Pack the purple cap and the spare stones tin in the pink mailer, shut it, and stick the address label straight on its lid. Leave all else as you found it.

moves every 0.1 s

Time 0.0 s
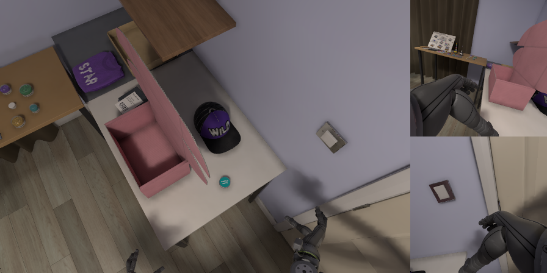C566 R575713275481557579597500524081t513490603i518589604m503590605r489590602l476588586e615664191 L454739243537558572587506450081t513510603i518411604m503411605r489410602l476412586e402714149

R500499499 L500499499
R500500499500500501500
R500504499498501506500
R500510499496502514500e508507501
R498516500492503525500e514512501
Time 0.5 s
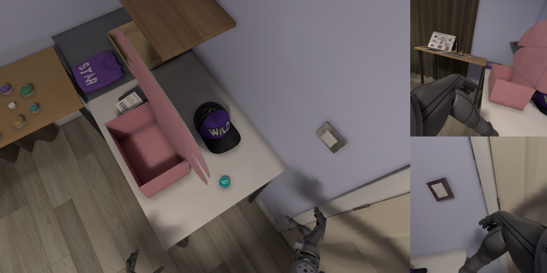C566 R575714275477558578597507523081t513490603i518589604m503590605r489590602l476588586e617665191 L454739243537558572587506450081t513510603i518411604m503411605r489410602l476412586e402714149

R493522500489504537500e520519501
R485524500487506549500e525526503
R475521501484508560500e528533505
R465513502482510571500e530541508
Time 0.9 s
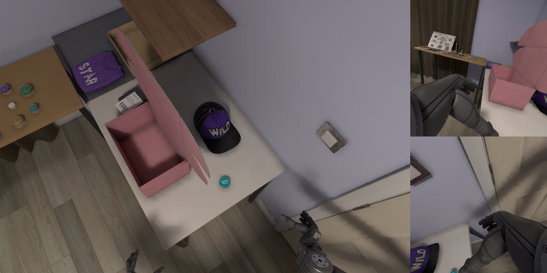C566 R569722275453549573580559512081t513490603i518589604m503590605r489590602l476588586e625673192 L454739243537558572587506450081t513510603i518411604m503411605r489410602l476412586e402714149

R457499506480512581500e531549511
R454482512478515590500e529555515
R457463521474517597500e524560521
R467448531469520602500e517563527
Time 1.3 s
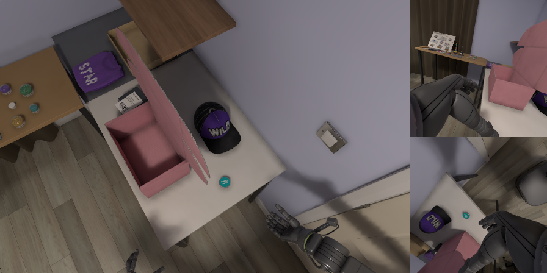C566 R553717279436505576488598483081t513490603i518589604m503590605r489590602l476588586e635691196 L454739243537558572587506450081t513510603i518411604m503411605r489410602l476412586e402714149

R483440543464522604500e509565533 L500500499
R500444556458523603500e500564539
R512460566453523600500
R516484573447523595500
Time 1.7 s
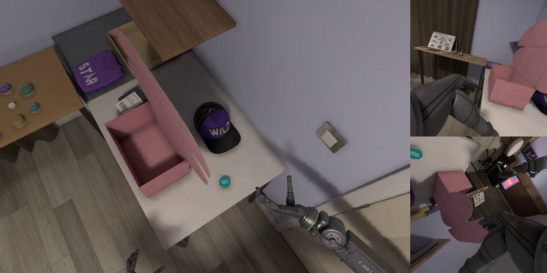C566 R552697298472486595404506473081t513490603i518589604m503590605r489590602l476588586e636712209 L454739243537559572587506450081t513510603i518411604m503411605r489410602l476412586e402714149

R510510572441522587500
R497535566437520578500e463538551
R479554553435518567500e457530549
R461564536435515556500e453521546
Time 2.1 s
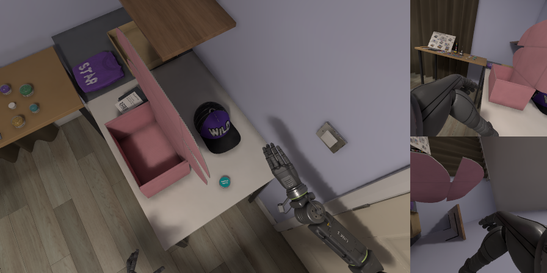C566 R554708322486540590446420527081t513490603i518589604m503590605r489590602l476588586e625727226 L454739243537559572587506451081t513510603i518411604m503411605r489410602l476412586e402714149

R450571518437514542500e454511540
R450577501439514528500e456504534
R455577487443513515500e461499527
R463569476449510506500e464496523
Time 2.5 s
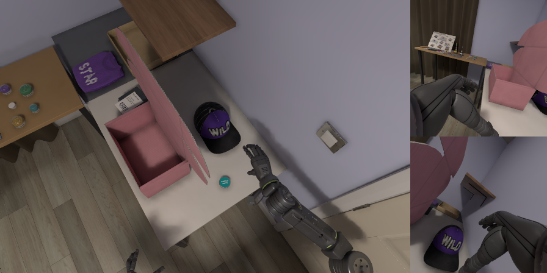C566 R537736325471584545487450585081t513490603i518589604m503590605r489590602l476588586e610729238 L454739243537559572587506451081t513510603i518411604m503411605r489410602l476412586e402714149

R470555471457508501500e469496518
R477540471466506498500e474495514
R483527476475504497500e480495510
R489517483483503498500
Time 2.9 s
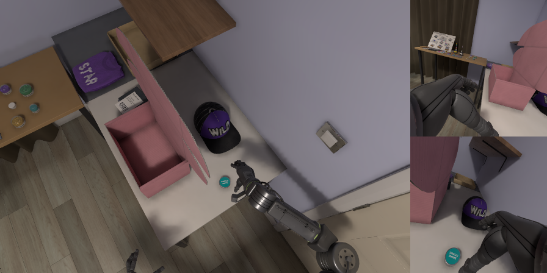C566 R528753314473596506495492600081t513490603i518589604m503590605r489590602l476588586e601728243 L454739243537559572587506450081t513510603i518411604m503411605r489410602l476412586e402714149

R495508490
hold
hold
hold
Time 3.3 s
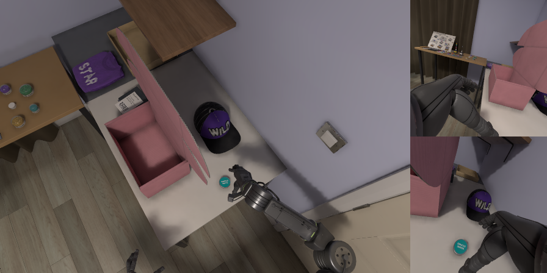C566 R527755312474596499497500600081t513490603i518589604m503590605r489590602l476588586e600727244 L454739243537558572587506450081t513510603i518411604m503411605r489410602l476412586e402714149

hold
hold
hold
R500498498
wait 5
Ri501500500r500489501l500497502
Ri502500500m501500500r500467495l501480506
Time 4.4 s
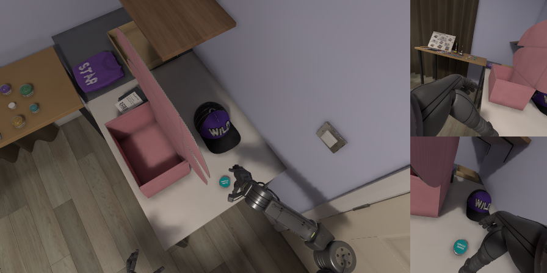C566 R527755312474596499497500600081t513490603i518589604m503590605r490588602l476587586e600727244 L454739243537558572587506450081t513510603i518411604m503411605r489410602l476412586e402714149

Rm502500500r501448474l505453495
Rr502458457l506448471
Rr502477462l504467461
Rr500495480
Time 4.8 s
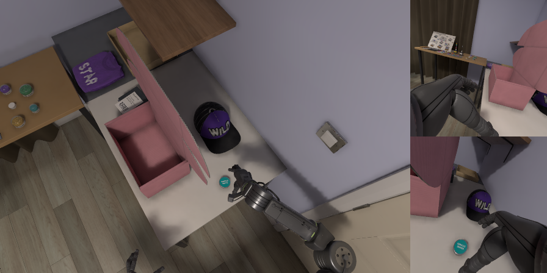C566 R527755312474596499497500600081t513490603i520589604m505590605r491535570l482535572e600727244 L454739243537558572587506450081t513510603i518411604m503411605r489410602l476412586e402714149

Rr500499495l500501487
Rt500501500i500497501m500499500r500500496l500501495
R498509501
R496523505500500499500t500511503i500492502m500494501l501500498
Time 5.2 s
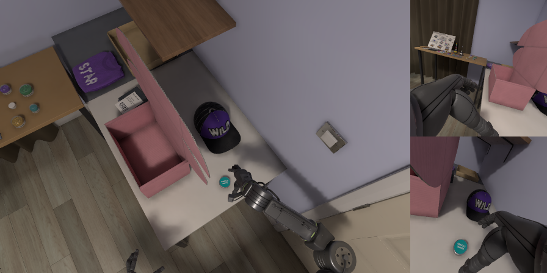C566 R526756312474596499496500600081t513490603i520587605m505589605r491533557l482533551e599728244 L454739243537558572587506450081t513510603i518411604m503411605r489410602l476412586e402714149

R494538509t500503501i500498500m500497500
R492549513m500497500
R491552514500500500500
R491551513
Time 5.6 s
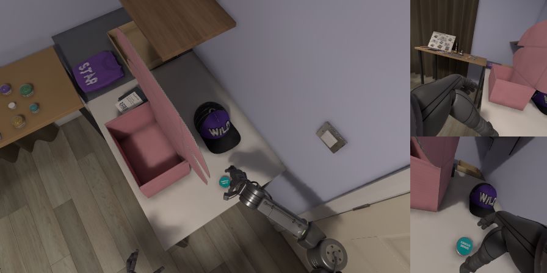C566 R524771316475597499496501600078t513494605i520585605m505585605r492533556l483533550e595733245 L454739243537559572587506450081t513510603i518411604m503411605r489410602l476412586e402714149

R492543510e484514503
R494533508
R496521505
hold
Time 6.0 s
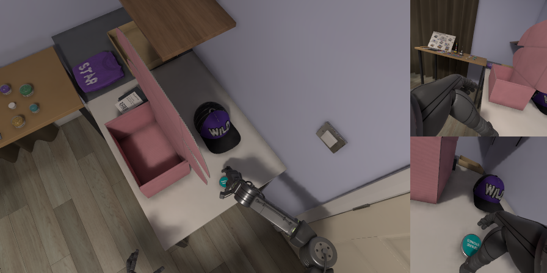C566 R522784320475597498496501600079t513494604i520585605m505585605r492533556l483533550e591738246 L454739243537559572587506450081t513510603i518411604m503411605r489410602l476412586e402714149

hold
hold
R501504498t500501500i500498500m500499500
R502509498t500507500i500492500m500494500
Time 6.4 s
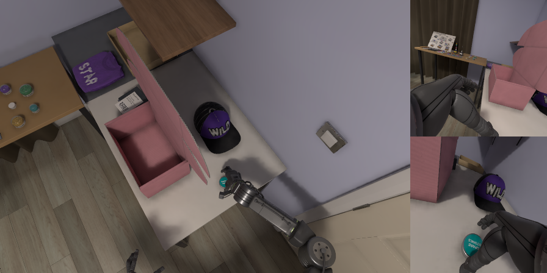C566 R521785320474597499496500600078t513494604i520584605m505585605r492533556l483533550e590738246 L454739243537558572587506450081t513510603i518411604m503411605r489410602l476412586e402714149

R502512498t500512500i500487500m500488500
R501510498t500511500i500487500m500488500
R500506498t500511500i500487500m500488500
Rt500512500i500487500m500488500
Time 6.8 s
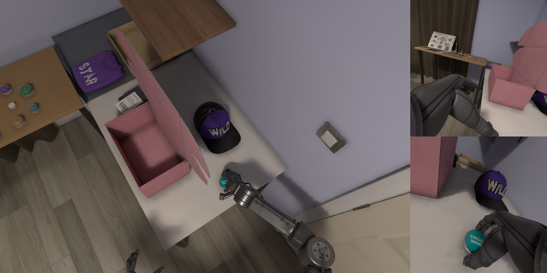C566 R522789320474597499496500600052t513506605i520569605m505572605r492533556l483533550e590740246 L454739243537558572587506450081t513510603i518411604m503411605r489410602l476412586e402714149

Rt500512500i500490500m500488500
R500499499t500501500i501500500m500500499
Rt500508499i500499499m500499498r500501498
R500499499t501515498i499496499m500496498r500500497l500500498
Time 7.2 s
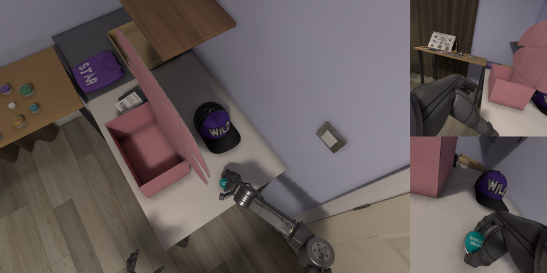C566 R522789320474597499496500600045t513509605i520566605m505569605r492534555l483533549e590740246 L454739243537558572587506450081t513510603i518411604m503411605r489410602l476412586e402714149

R500495499t501516498i499493499m500493499
R500489499t501516498i499491499m500491499r500500497l501500498
R499475498i499490499l501500498
R496464495500497500500i499491499r500500498
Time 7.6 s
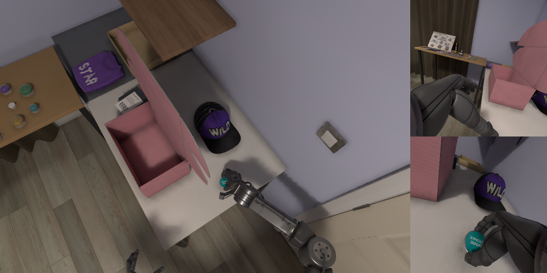C566 R521784320474597499496500600044t513510605i520565605m505568605r492534552l483533547e591739246 L454739243537559572587506450081t513510603i518411604m503411605r489410602l476412586e402714149

R482465483500487500500r500500498l500500498
R467474469500477500500
R456486459500469500500r500500498l500500498
R452492454500466501500e491498503
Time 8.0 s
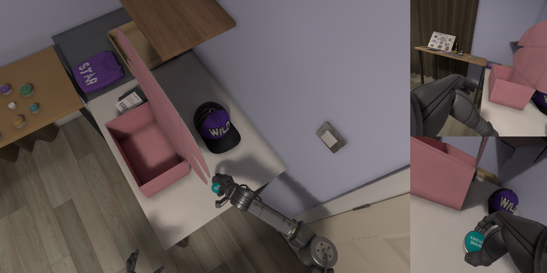C566 R510776309476597492470500595044t513510605i520565605m505568605r492533550l482533545e591736246 L454739243537558572587506450081t513510603i518411604m503411605r489410602l476412586e402714149

R451496452500464501500
R451498451500464501500r500501498l500501499
R451499449500464500500
R451499448500464500500
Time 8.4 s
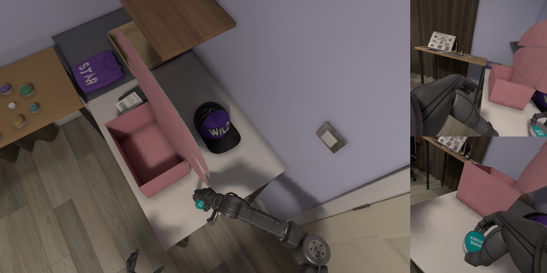C566 R493776292481597483433500574044t513510605i520565605m505568605r492534548l482534544e585737248 L454739243537559572587506450081t513510603i518411604m503411605r489410602l476412586e402714149

R451499448500464500500
R452499447499464500500
R452499447499465500500
R453499447499465501500e456503501
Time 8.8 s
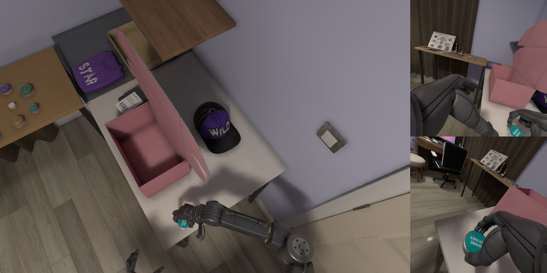C566 R476776274491597476408501539044t513510605i520565605m505568605r492534548l482534543e574739249 L454739243537559572587506450081t513510603i518411604m503411605r489410602l476412586e402714149

R455499448500466501500
R459498451500469501500
R466499459500474500500
R475499469500480500500
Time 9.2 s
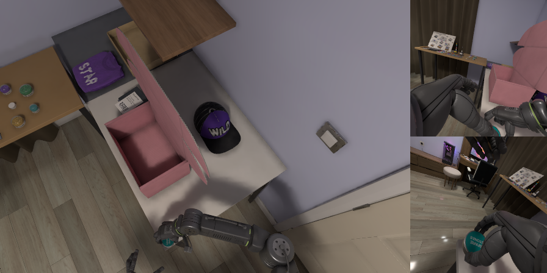C566 R464775260498597474400500507044t513510605i520565605m505568605r492534548l482534543e558740248 L454739243537558572587506450081t513510603i518411604m503411605r489410602l476412586e402714149

R486499481500488500500
R494499491
hold
R501499499
hold
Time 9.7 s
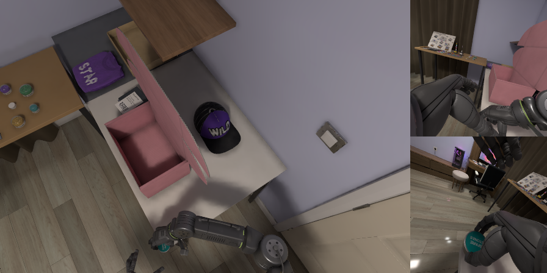C566 R460775255501597474400500496044t513510605i520565605m505568605r492534548l482534543e553740248 L454739243537558572587506450081t513510603i518411604m503411605r489410602l476412586e402714149

hold
R501496499 L501496499
R501490499e499491500 L501490499e500492500
R501483500e499482500 L501483499e500484501
R501476500e499475500 L501476499e500477501
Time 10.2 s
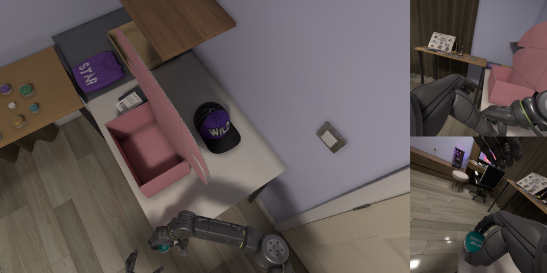C566 R460772255501597474400500496044t513510605i520565605m505568605r492534548l482534543e553737248 L454736243537558572587506450081t513510603i518411604m503411605r489410602l476412586e402711149

R501470499e498473500 L501471499e500474501
R501467499e498472500 L501468499e500472500
R501468499e498472500 L501468499e500472500
R501471499e498473500 L501471499e500473501
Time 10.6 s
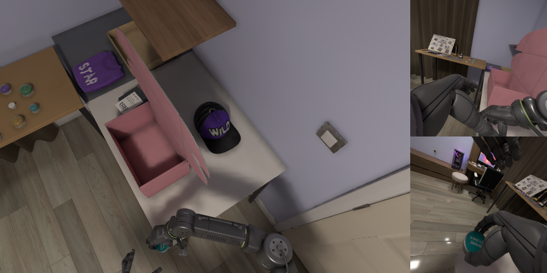C566 R460762255501597474400500496044t513510605i520565605m505568605r492534548l482534543e553727248 L454725243537558572587506450081t513510603i518411604m503411605r489410602l476412586e402701149

R501473499e499473500 L501472500e500474501
R501475499e499475500 L501475500e500475501
R501476500e498477500 L501476499e500477501
R501476500e498477499 L501476499e500477500
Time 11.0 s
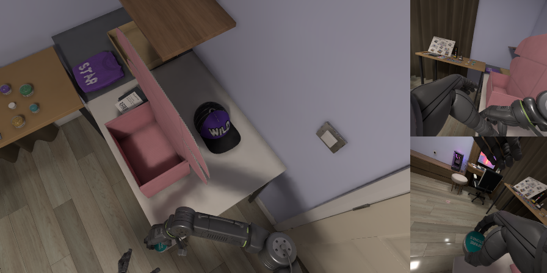C566 R460753255501597474400500496044t513510605i520565605m505568605r492534548l482534543e553718248 L454716243537558572587506450081t513510603i518411604m503411605r489410602l476412586e402692149

R501475499e498476499 L501475499e500476501
R501472499e498473500 L501472499e500473501
R501473499e498474500 L501474499e500474501
R501473499e498475500 L501474499e500475501
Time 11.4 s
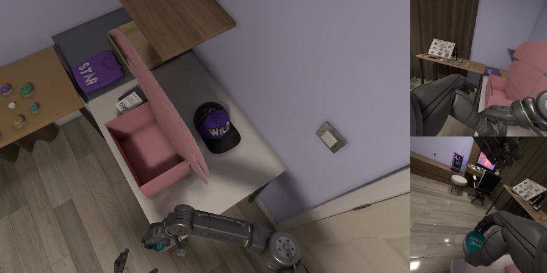C566 R460744255501597474400500496044t513510605i520565605m505568605r492534548l482534543e553709248 L454707243537558572587506450081t513510603i518411604m503411605r489410602l476412586e402683149

R501475499e498476499 L501475499e500476501
R501476499e498476499 L501476499e500476501
R501480499e498477499 L501480499e500477501
R501486499e499483499 L501486499e500484501
